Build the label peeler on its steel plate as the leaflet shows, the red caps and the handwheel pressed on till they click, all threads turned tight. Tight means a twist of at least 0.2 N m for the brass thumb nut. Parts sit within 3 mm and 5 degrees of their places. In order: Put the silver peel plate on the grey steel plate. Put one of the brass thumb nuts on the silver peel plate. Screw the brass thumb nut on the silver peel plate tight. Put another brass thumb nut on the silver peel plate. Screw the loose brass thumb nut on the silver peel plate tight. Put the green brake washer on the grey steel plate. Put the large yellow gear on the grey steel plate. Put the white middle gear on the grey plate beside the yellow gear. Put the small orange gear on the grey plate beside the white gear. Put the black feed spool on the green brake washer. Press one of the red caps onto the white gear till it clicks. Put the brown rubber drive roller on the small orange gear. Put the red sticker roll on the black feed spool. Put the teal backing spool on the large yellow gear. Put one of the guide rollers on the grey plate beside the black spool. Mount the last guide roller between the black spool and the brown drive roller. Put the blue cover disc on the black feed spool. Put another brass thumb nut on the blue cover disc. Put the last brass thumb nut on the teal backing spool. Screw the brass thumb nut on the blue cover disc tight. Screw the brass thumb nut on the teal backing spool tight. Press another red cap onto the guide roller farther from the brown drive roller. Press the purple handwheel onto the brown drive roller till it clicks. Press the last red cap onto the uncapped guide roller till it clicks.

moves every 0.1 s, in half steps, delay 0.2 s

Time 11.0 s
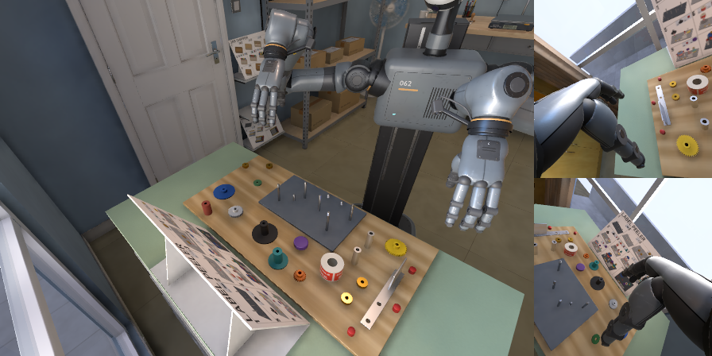C539 R500582428500600500463500407096t517487622i529606624m506607625r482607621e508594518 L590601349500600500536500593096t517513622i529394623m506393625r482393621e682588381

hold
B501500495
B503500483
B506500466
R496500502 L496500500 B508500450
L494500502 B510499439
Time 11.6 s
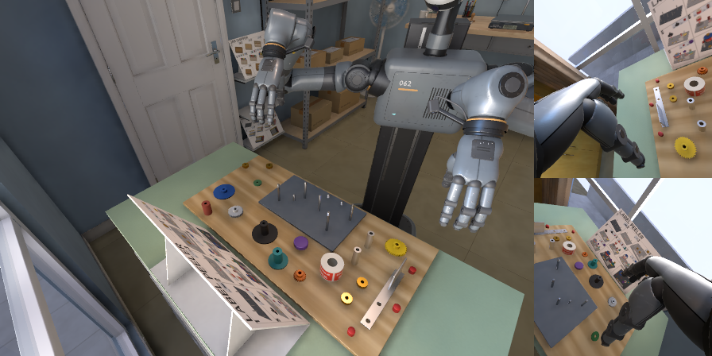C539 R499582431500600500460500408096t517487622i529606623m506607625r482607621e508594520 L586601349500600500539500592096t517513622i529394623m506393625r482393621e680588380

R496502504 L494500504 B512499432
B512499431
B511499433
B510499440
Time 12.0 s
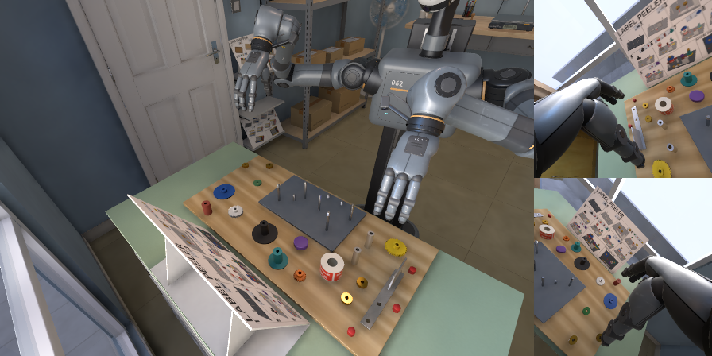C539 R486582454500600500444500417096t517487622i529606623m506607625r482607621e513594538 L557601358500600500555500583096t517513622i529394623m506393625r482393621e658588370

L502498500 B509499451
B507500465
B504500482
R504498496 L504500496
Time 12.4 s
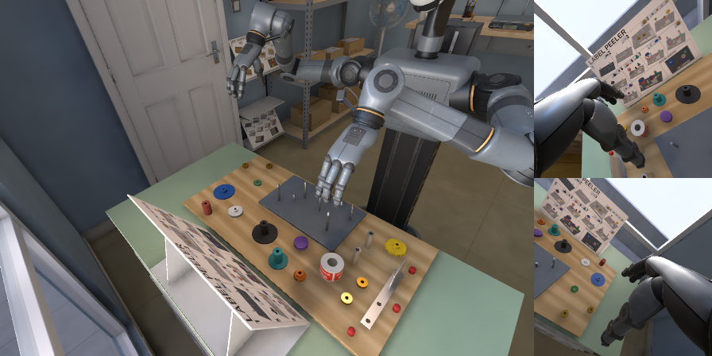C539 R480582477500600500431500428096t517487622i529606623m506607625r482607621e521595555 L533601369501600500569500573096t517513622i529394623m506393625r482393621e632588364

R504498496 L506500496
hold
hold
R498500500 L500500502
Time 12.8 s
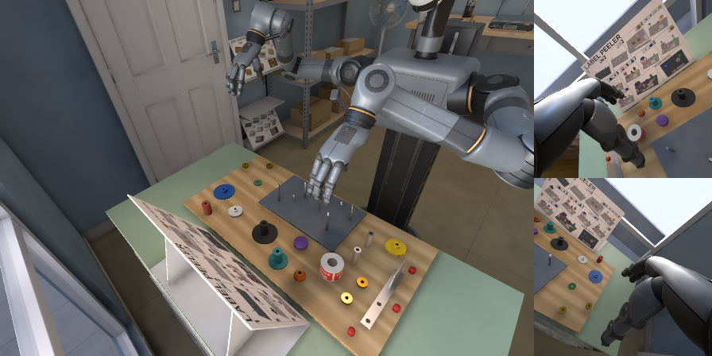C539 R480582478500600500429500429096t517487622i529606623m506607625r482607621e522594558 L531601370500600500570500571096t517513622i529394623m506393625r482393621e628588363

hold
hold
hold
hold
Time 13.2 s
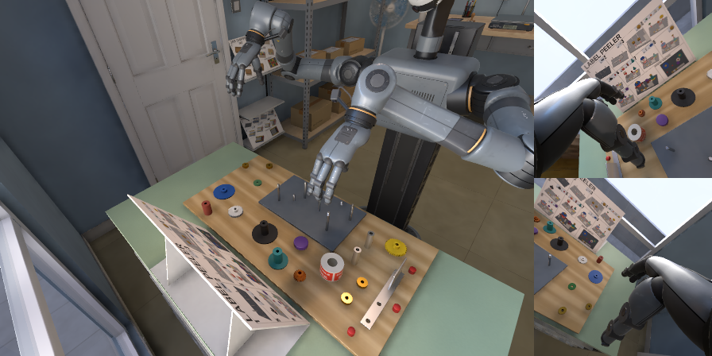C539 R479582478500600500430500429096t517487622i529606623m506607625r482607621e522594558 L531601370500600500570500571096t517513622i529394623m506393625r482393621e628588363

Lr501508501
Lr503537497
Lr505563472
Lr504557453
Lr502530451
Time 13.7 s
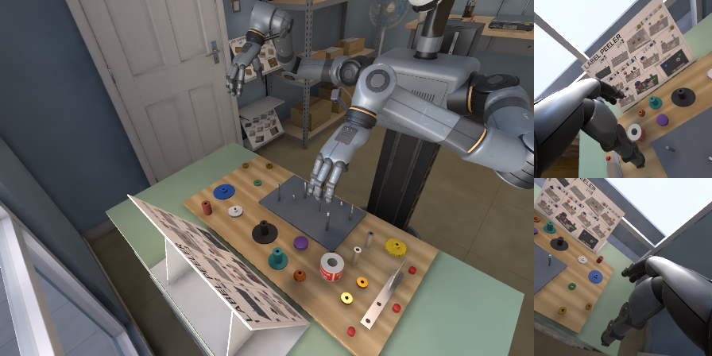C539 R479582478500600500430500429096t517487622i529606623m506607625r482607621e522594558 L531601370500600500570500571096t517513622i529394623m506393625r483404622e628588363

Lr500507470
Lr500499489
Lr500500496
L504504498500504500500t500495501i499505501m500506500
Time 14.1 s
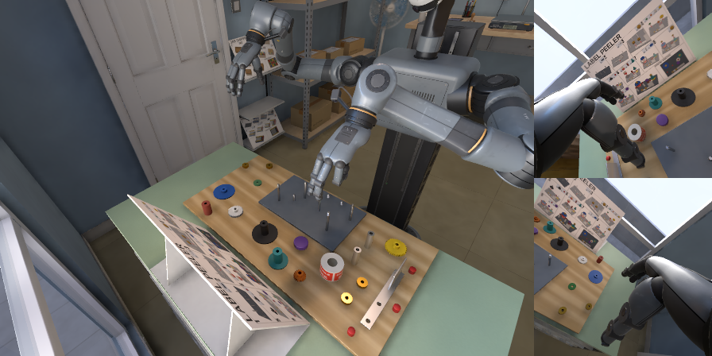C539 R479582478500600500429500429096t517487622i529606623m506607625r482607621e522594558 L531601370500600500570500571096t517513622i529394623m506393625r487460571e628588363

L510510491500512500500t500489502i499511501m500511500
L517516485500520500500t500487502i499511501m500512500
L523522481500526500500t500488501i499512500m500512500
L525524476500528500500i499512500m500512500
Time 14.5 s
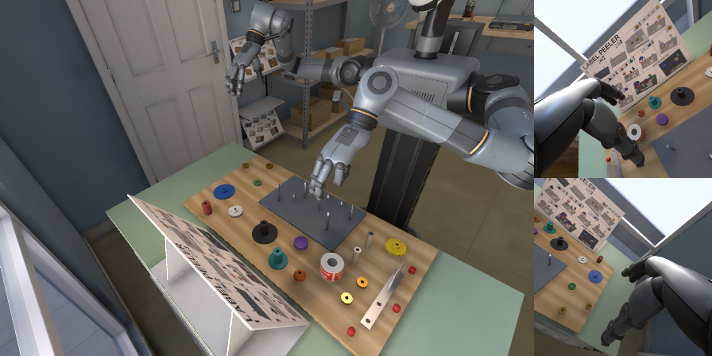C539 R479582478500600500429500429096t517487622i529606623m506607625r482607621e522594558 L531602369501600500573500569094t517510623i528400625m506398625r487460567e630589363

L525524476500530500500i499511500m500512500
L525526478500530500500t500497498i499511500m500512500
L525524478500528500500t500492499i499512500m500512500
L525524478500528500500t500489500i499512500m500512500
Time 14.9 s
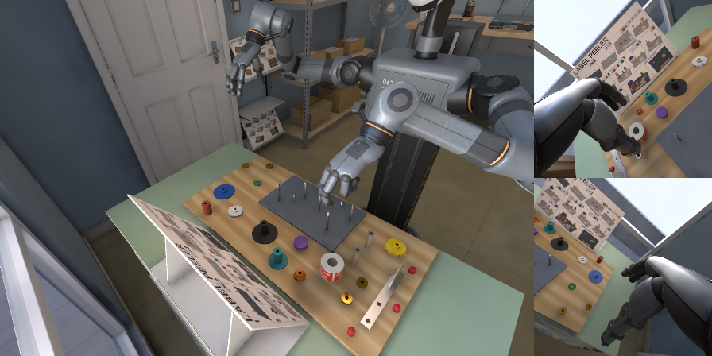C539 R479582478500600500430500429096t517487622i529606623m506607625r482607621e522594558 L537607365501600500585500552066t517497624i527415625m506413625r487460567e640593361

L525524476502530500500t500488500i499512500m500512500
L525526476502530500500t500489500i499506500m500511500
L525524476500528500500t500490500i499506500m500505500
L525524476500528500500t500490500i500504500m500504500
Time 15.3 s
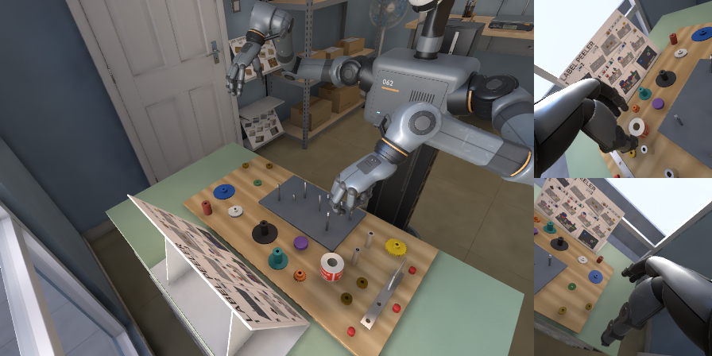C539 R479582478500600500430500429096t517487622i529606623m506607625r482607621e522594558 L542612360501600500595499532042t517487624i526429625m506428625r487460567e649596360

L525524478500530500500t500496500i500502500m500501500
L525526478500530500500t500491498i499507498m500507498r500500499
L525526478500528500500t500499500i500501500m500501500r500499500
L525524476502528500500t500497500i500502500m500501500
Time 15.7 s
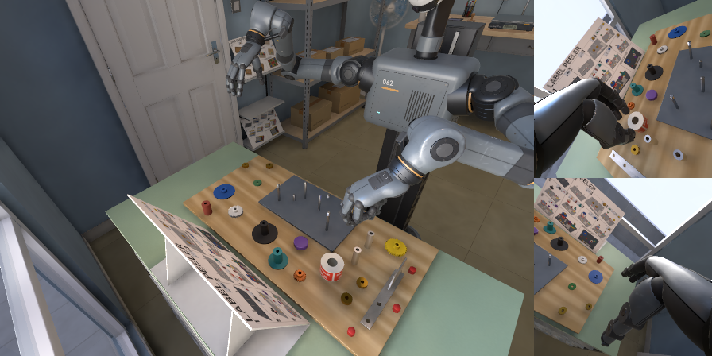C539 R479582478500600500430500429096t517487622i529606623m506607625r482607621e522594558 L547618355500600500600500510025t517476624i525434625m506435625r487460567e656597360

L523524479500530500500t501487497i500505499m500505498r500500498
L523526479500530500500t500499500i500499500m500499500r500501500
L525524478500528500500t500500501
L525526478500528498500t499505502r500500501
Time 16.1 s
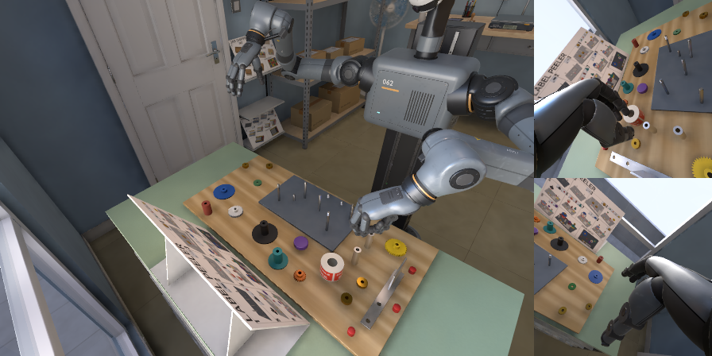C539 R479582478500600500429500429096t517487622i529606623m506607625r482607621e522594558 L552623351500600500599500488017t517471623i525438624m506438624r487459567e660599361

L525524476500530498500m500498501
L525524478500530500500e500500500
L525526478500530500500
L525526478500530500500
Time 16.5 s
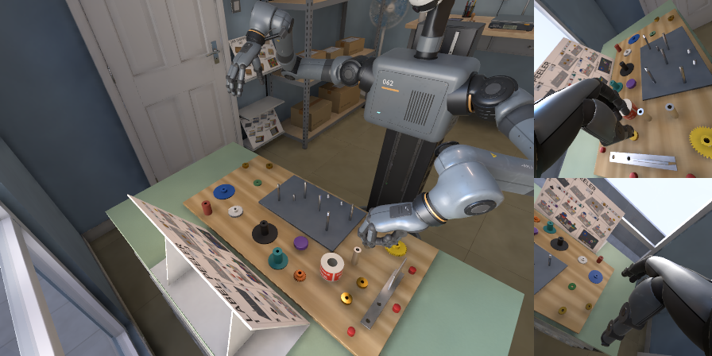C539 R480582478500600500429500429096t517487622i529606623m506607625r482607621e522594558 L558629346501600500594499466018t517471624i525436624m506436624r487460567e661601361

L523526479500528500500
L523524479500528498500
L525524478500528498500
L521520481500526500500
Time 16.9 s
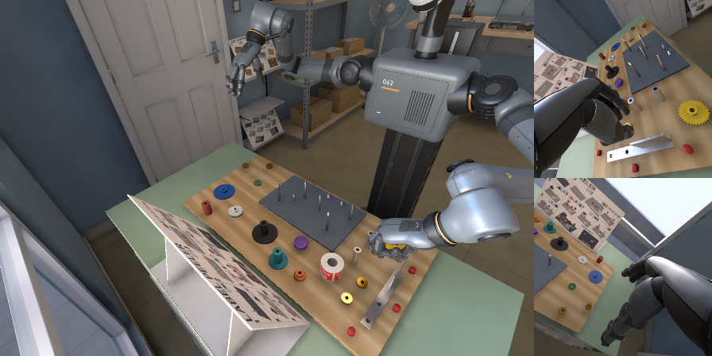C539 R479582478500600500429500429096t517487622i529606623m506607625r482607621e522594558 L563634341500600500584500446019t517471624i525436624m506436625r487460567e661602361

L515516487500520500500
L510508491500510500500
hold
hold
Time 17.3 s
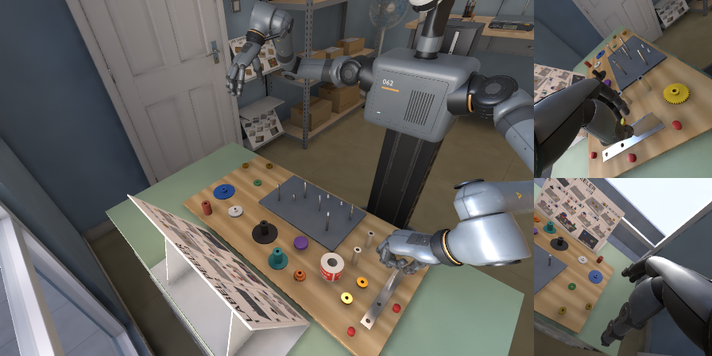C539 R479582478500600500429500429096t517487622i529606623m506607625r482607621e522594558 L567639337500600500573500431019t517471624i525436624m506436625r487460567e658603361

hold
L500512500
L498526500500502498500
L498532500
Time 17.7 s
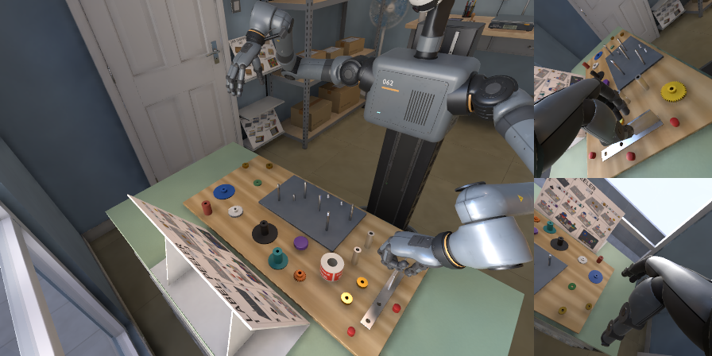C539 R479582478500600500429500429096t517487622i529606623m506607625r482607621e522594558 L568639337500600500572500431019t517471624i525436624m506436625r487460567e658603361

L498528500t500496500i500502500m500503500
L500524500t500494500i500504500m500505500
L502518502t500494500i500504500m500505500
Lt500494500i500505500m500505500
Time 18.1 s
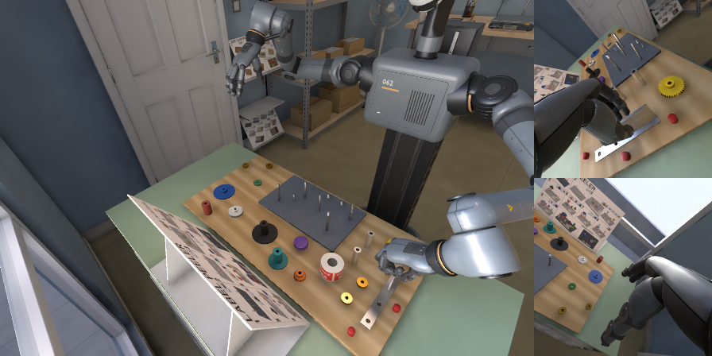C539 R479582478500600500429500429096t517487622i529606623m506607625r482607621e522594558 L568646337501600500571499430016t517470624i525437625m506437625r487460567e657605362

L500502500t500495500i500505500m500505500
Lt500495500i500505500m500505500
Lt500495500i500505500m500506500
Lt500499500i500505500m500501500
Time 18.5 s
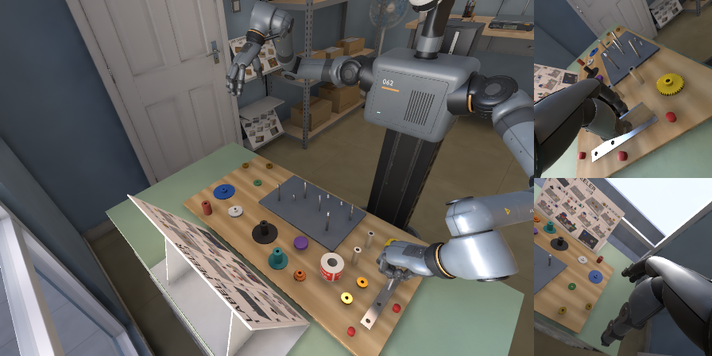C539 R479582478500600500429500429096t517487622i529606623m506607625r482607621e522594558 L568648337501600500571499430003t517463624i524442625m506443625r487460567e657606362

Lt501491497i500504499m500504498
Lt503475489i499510495m500511493r500500498
Lt506462479i499517491m500518489r500500497
Lt506460477i498520490m500520488
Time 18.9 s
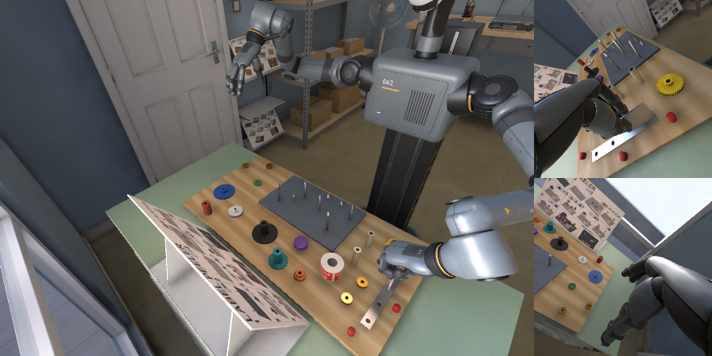C539 R479582478500600500429500429096t517487622i529606623m506607625r482607621e522594558 L568647337501600500571499430000t517462624i524445625m506445625r487460567e657606362

L500496500r500500497
L500486500i498521490r500500497
L500472500
L500444500t507462478r500500497
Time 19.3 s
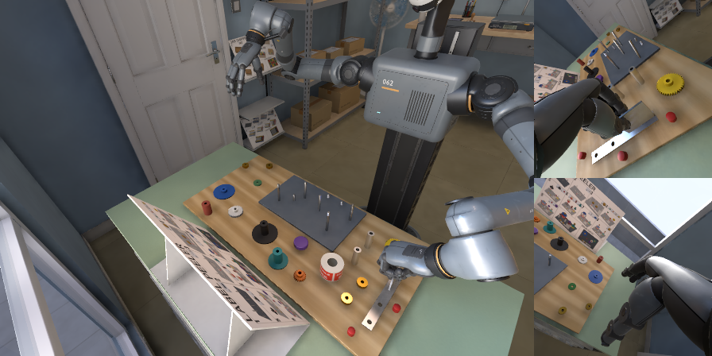C539 R479582478500600500429500429096t517487622i529606623m506607625r482607621e522594558 L568647337501600500571499430000t516459623i524445624m506445625r487460563e657606362

L500420502
L497420510500498500500e502466492
L491436523500494500500r500499498
L486458535500482502500
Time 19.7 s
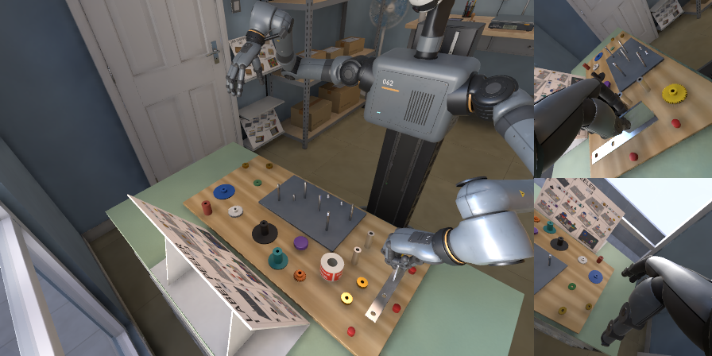C539 R479582478500600500429500429096t517487622i529606623m506607625r482607621e522594558 L568634337501600500571499430000t516459623i524445624m506445625r487460560e657602361

L481474549500472502500
L476486562500466502500r500499498
L472492570500464502500
L470496574500462502500
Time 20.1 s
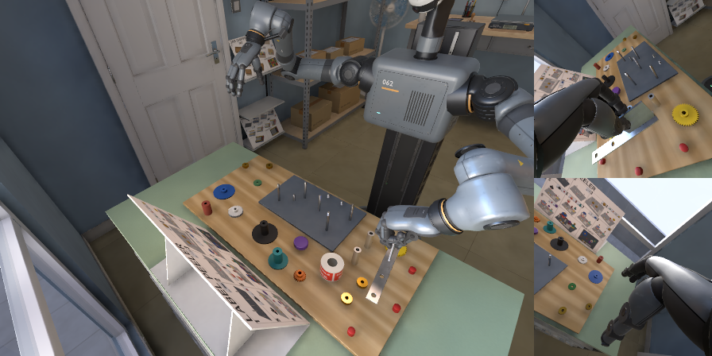C539 R479582478500600500430500429096t517487622i529606623m506607625r482607621e522594558 L564626346500600500581499442000t516459623i524445624m506445625r487459558e660599361

L468494576500462504500
L470494574500464504500
L470494574500464502500
L468494574500462502500
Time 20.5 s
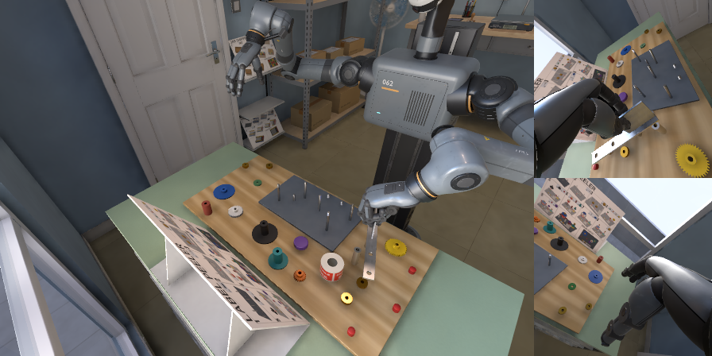C539 R479582478500600500429500429096t517487622i529606623m506607625r482607621e522594558 L557625362499600499594501467000t516459623i524445624m506445625r487458556e665599361

L468494574500462504500
L470496574500462504500
L470494576500464502500
L470494576500464502500
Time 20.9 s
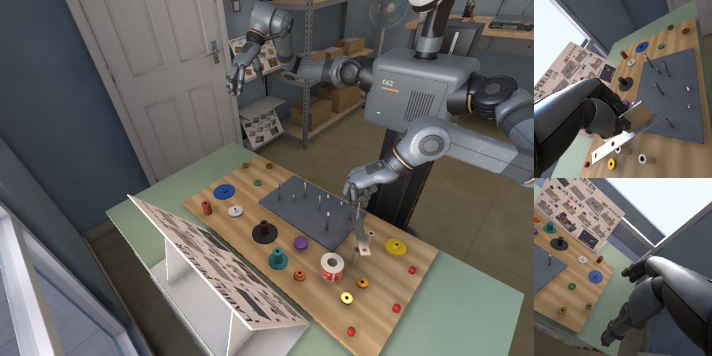C539 R479582478500600500429500429096t517487622i529606623m506607625r482607621e522594558 L550624378498600498600502494000t516459623i524445624m506445625r487458556e662600361

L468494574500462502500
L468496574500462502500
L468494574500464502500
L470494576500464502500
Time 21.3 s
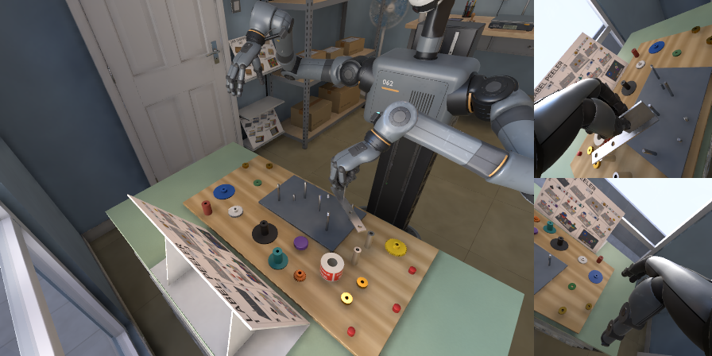C539 R479582478500600500429500429096t517487622i529606623m506607625r482607621e522594558 L544623394497600497597503522000t516459623i524445624m506445625r487458556e649603361

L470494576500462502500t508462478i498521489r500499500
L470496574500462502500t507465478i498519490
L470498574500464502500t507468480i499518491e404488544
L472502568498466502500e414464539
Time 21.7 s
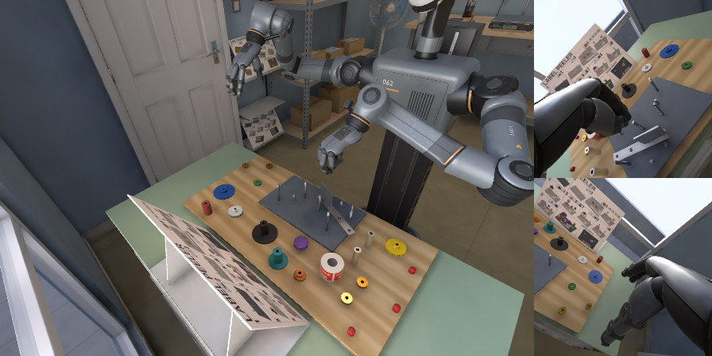C539 R480582478500600500429500429096t517487622i529606623m506607625r482607621e522594558 L537622410496600497587505549000t515453621i524448624m506449623r486458556e629604366

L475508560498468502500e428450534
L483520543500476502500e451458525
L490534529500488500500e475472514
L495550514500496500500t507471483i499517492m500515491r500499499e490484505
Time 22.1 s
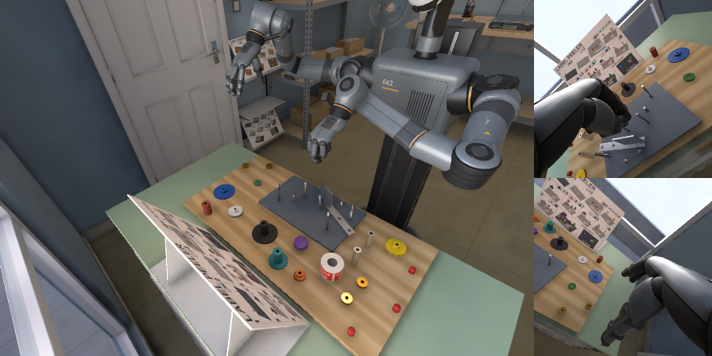C539 R479582478500600500429500429096t517487622i529606623m506607625r482607621e522594558 L531623424496600495573507569000t515452621i524447624m506449623r486457556e610598375

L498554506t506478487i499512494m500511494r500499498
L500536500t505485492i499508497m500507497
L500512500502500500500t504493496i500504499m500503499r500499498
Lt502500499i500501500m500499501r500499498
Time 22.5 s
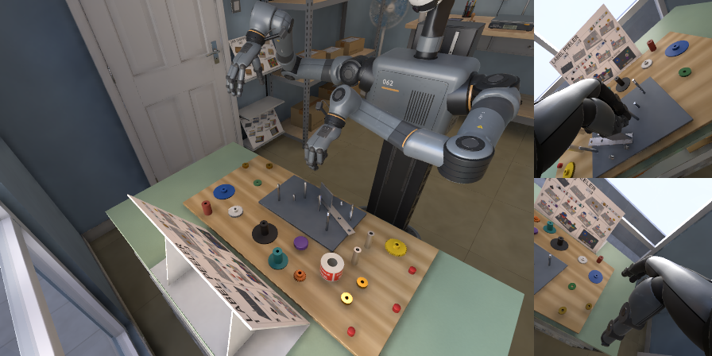C539 R479582478500600500429500429096t517487622i529606623m506607625r482607621e522594558 L530633427496600494570507571000t516453621i524447624m506449623r486456555e607595377

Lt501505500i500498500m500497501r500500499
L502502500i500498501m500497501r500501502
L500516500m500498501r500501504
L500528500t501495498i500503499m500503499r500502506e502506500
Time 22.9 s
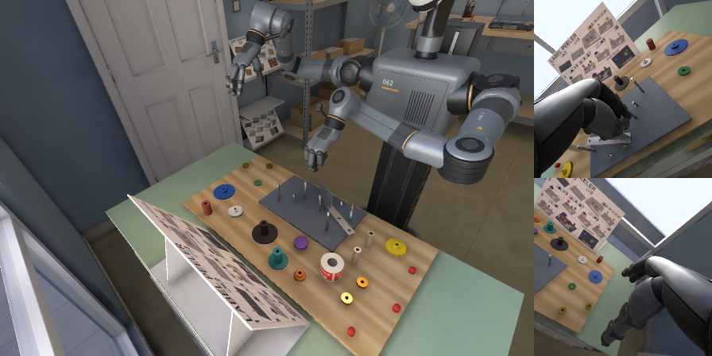C539 R479582478500600500429500429096t517487622i529606623m506607625r482607621e522594558 L530634427496600495570506571000t517457621i524445624m506447624r486457554e607596377

L500522500t503479491i499512495m500511494e502500498
Lt500505502i500502500m500501500r500502509e502500498
hold
Lt500507503m500498502
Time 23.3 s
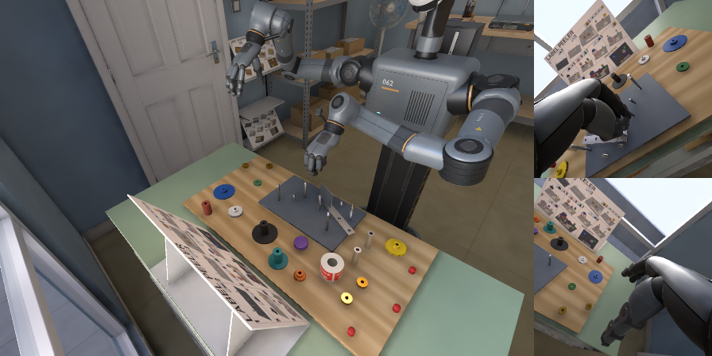C539 R479582478500600500430500429096t517487622i529606623m506607625r482607621e522594558 L530638426496600495570506571000t517454620i524446624m506449623r487459560e607596377

L502498498t500508501i501494500m500493501
L504494492t500511501i501487501m500488501
L507488484500502500500t500510500i501488500m500488500
L511490477502514498500i501493500
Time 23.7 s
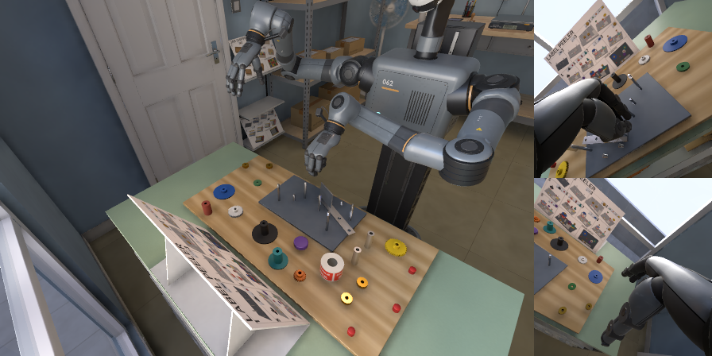C539 R479582478500600500429500429096t517487622i529606623m506607625r482607621e522594558 L530638426496600495570506571003t517463623i524444625m506445625r487460567e608596377

L512496473502524498500
L516498465504530496500i500500499
L520498459504534496500
L519500457504534496500t500499501i500501500m500501500
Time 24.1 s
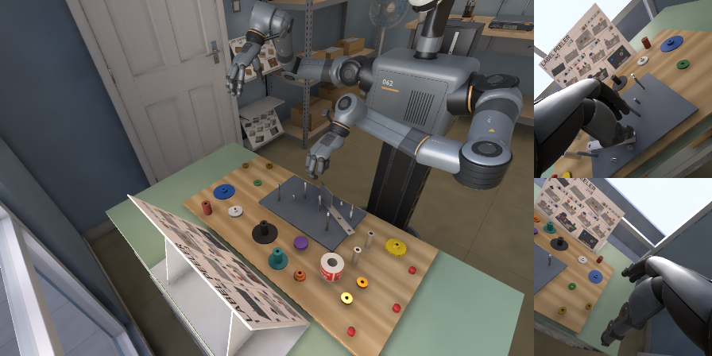C539 R479582478500600500429500429096t517487622i529606623m506607625r482607621e522594558 L532636421497600496578505562021t517472623i525434625m506435625r487460567e613595372

L520502459504530496500i500501500e564486470
L514500469502522498500
L509500479502514498500
hold
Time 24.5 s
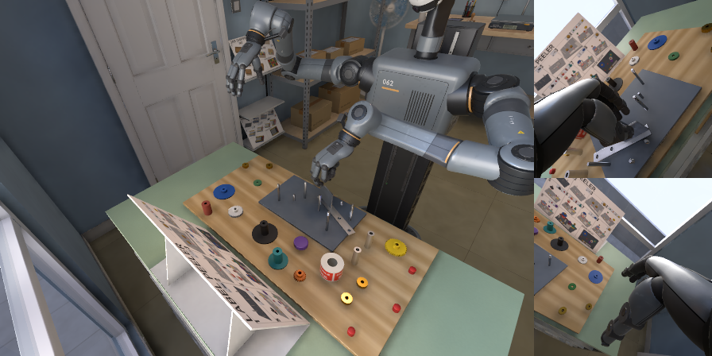C539 R479582478500600500429500429096t517487622i529606623m506607625r482607621e522594558 L537636412500600499591501542019t517471624i525435625m506435625r487460567e628593364

L500500498500502500500
hold
hold
L502514500
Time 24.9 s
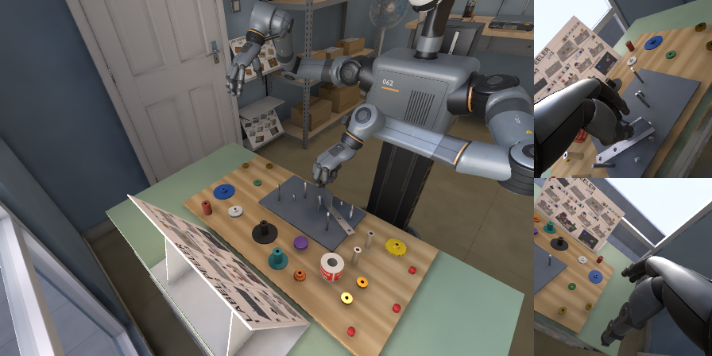C539 R479582478500600500429500429096t517487622i529606623m506607625r482607621e522594558 L537636411500600500593500538019t517471624i525436625m506436625r487460567e631593363

L502528500
L500532500
L500528500t500497500i500503500m500504500
L500524500t500495500i500505500m500506500
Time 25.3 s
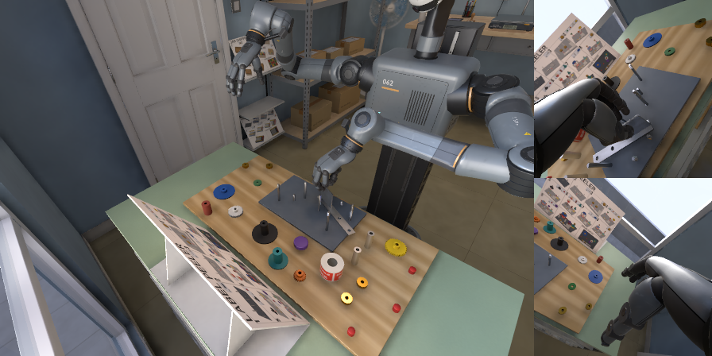C539 R479582478500600500429500429096t517487622i529606623m506607625r482607621e522594558 L537640411500600500593500538019t517471624i525436625m506436625r487460567e632594363

L500518500t500495500m500506500
L500510500t500495500i500505500m500506500
Lt500495500i500505500m500506500
Lt500495500i500505500m500506500
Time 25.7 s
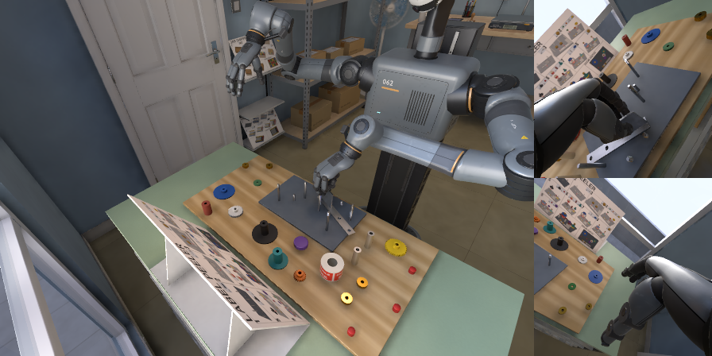C539 R479582478500600500429500429096t517487622i529606623m506607625r482607621e522594558 L537645410500600500593500538009t517466624i525440625m506441625r487460567e632597363

Lt500495500i499506500m500505499
Lt500498500i500501500m500502499
Lt502484494i499507497m500509495r500500499
Lt504469485i499514493m500516491r500500497
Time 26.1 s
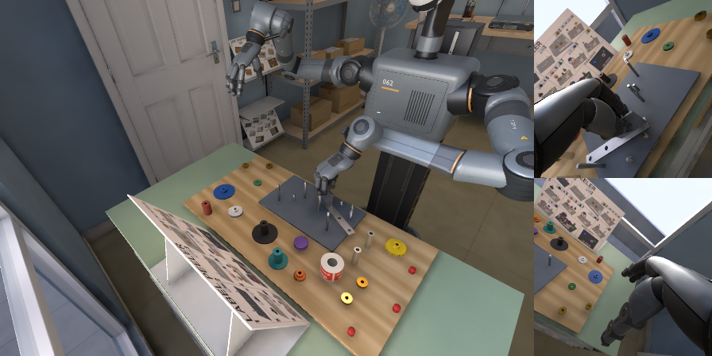C539 R479582478500600500429500429096t517487622i529606623m506607625r482607621e522594558 L537645410500600500593500538001t517463624i524445625m506446626r487460567e632597363

Lt506460477i498520490m500521487
Lt506462478r500500497
L500496500t506462478i498521490m500521487r500500497
L500486500r500500497
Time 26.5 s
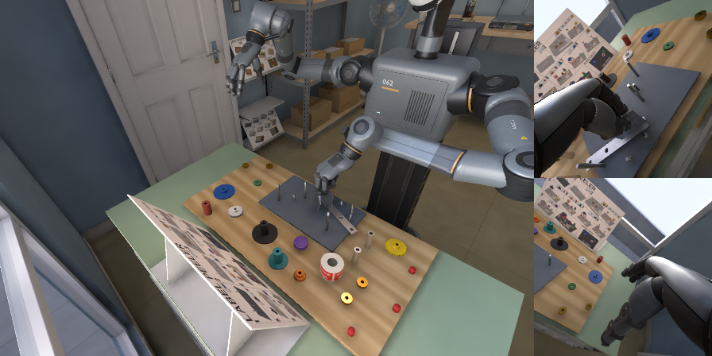C539 R479582478500600500429500429096t517487622i529606623m506607625r482607621e522594558 L537645410500600500593500538000t517460623i524446624m506447625r487460564e632597363

L500474500r500500497
L500466500
L500464502500500498500i498521489r500500497
L500476502
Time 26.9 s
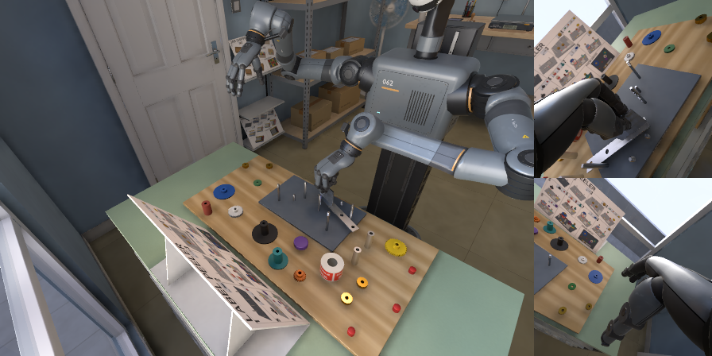C539 R479582478500600500429500429096t517487622i529606623m506607625r482607621e522594558 L537641410500600500593500538000t517460623i524446625m506447625r487460561e632596363

L500490500
Lr500499499
hold
L500498502
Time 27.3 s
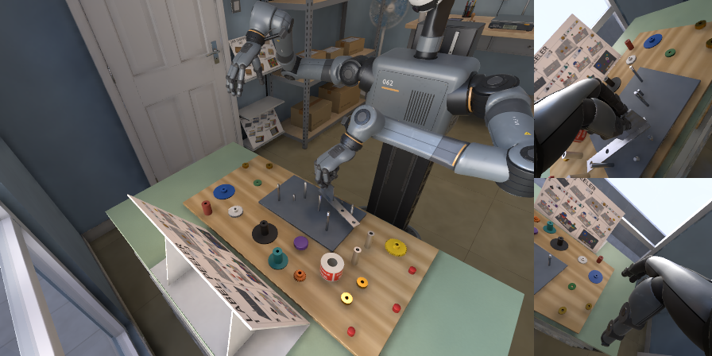C539 R479582478500600500429500429096t517487622i529606623m506607625r482607621e522594558 L537637411501600500593499538000t517460623i524446624m506447625r487460558e631594363

L493498514r500499499
L484496527e472492508
L478496535
L476494537
L476494539
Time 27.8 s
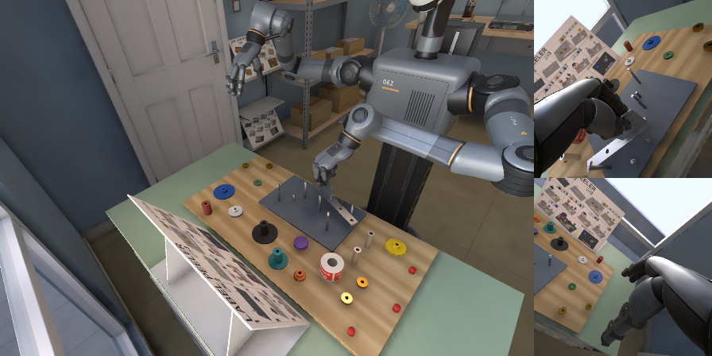C539 R480582478500600500429500429096t517487622i529606623m506607625r482607621e522594558 L536637413501600500593499538000t517460623i524446624m506447625r487458557e628593364

L476496537
L482498529500492502500
L487500523498484504500
L491502523496476504500
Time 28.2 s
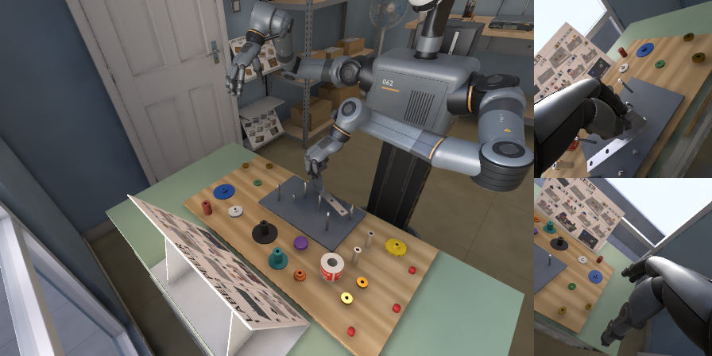C539 R479582478500600500429500429096t517487622i529606623m506607625r482607621e522594558 L530636422501600500593499538000t517460623i524446624m506447625r487458557e619593368

L491504525494470504500
L489504525494468504500
L489504523494470504500
L493504516496478502500
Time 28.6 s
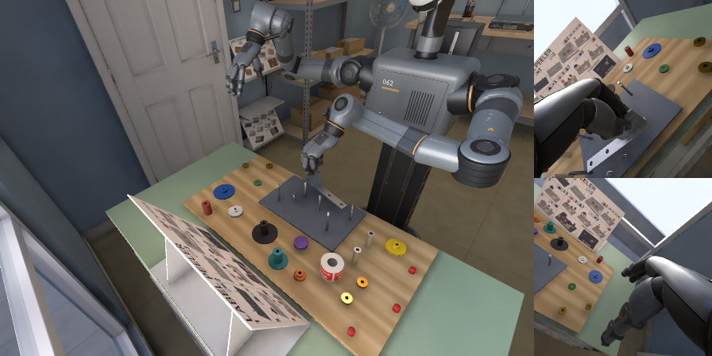C539 R479582478500600500429500429096t517487622i529606623m506607625r482607621e522594558 L528637427498600498585503553000t517460623i524446624m506447625r487458557e611595374

L497500510498488502500e483498515
L500498504498494500500e490492507
hold
L500500500
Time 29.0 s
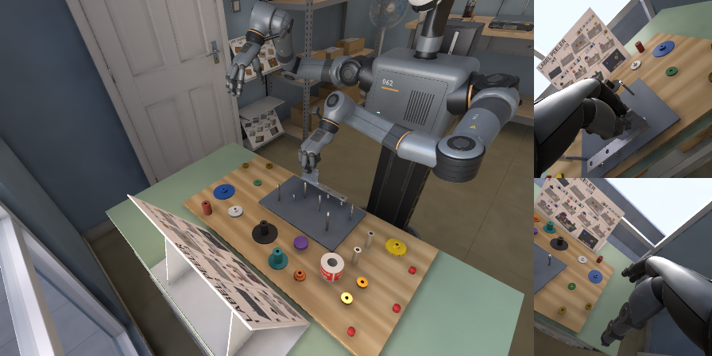C539 R479582478500600500429500429096t517487622i529606623m506607625r482607621e522594558 L526637430497600494575506566000t517460623i524446624m506447625r487458557e604596379

hold
hold
L500506500
L500514500502502500500
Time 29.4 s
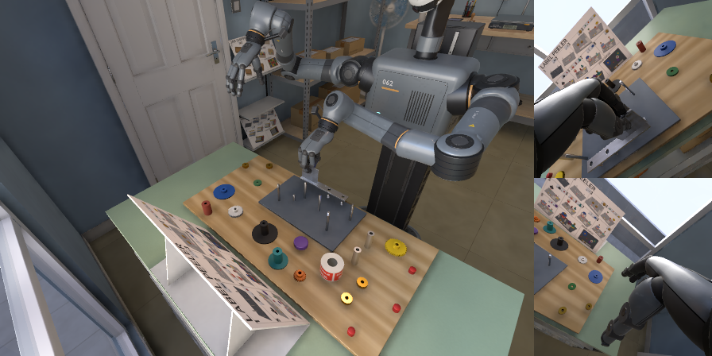C539 R479582478500600500429500429096t517487622i529606623m506607625r482607621e522594558 L526637430497600494574506567000t517460623i524446624m506447625r487458557e604595380

L500518500
L500516500
L500516500
L500516500
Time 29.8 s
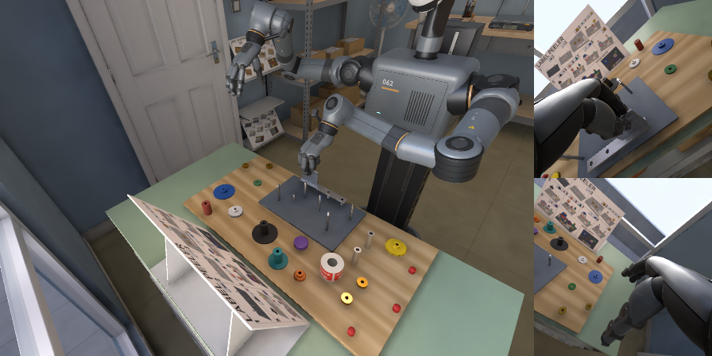C539 R479582478500600500429500429096t517487622i529606623m506607625r482607621e522594558 L526641430497600495574505567000t517460623i524446624m506447625r487458557e604596380

L500516500
L500516500
L500510500
hold
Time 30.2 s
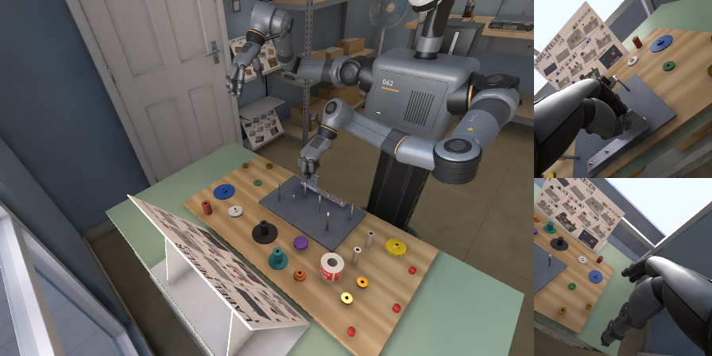C539 R479582478500600500429500429096t517487622i529606623m506607625r482607621e522594558 L526644430497600495574506567000t517460623i524446624m506447625r487458557e604598380

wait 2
Rr501492501
Rr503463497
Rr505437472
Rr504445451
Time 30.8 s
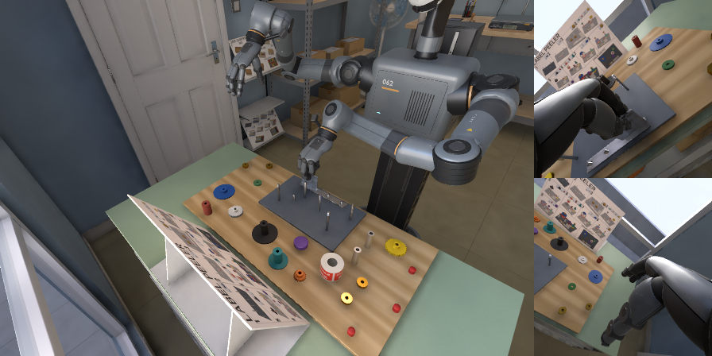C539 R479582478500600500429500429096t517487622i529606623m506607625r482606621e522594558 L526645430497600495574506567000t517460623i524446624m506447625r487458557e604599380

Rr502470454
Rr500493473
hold
Rr500500494
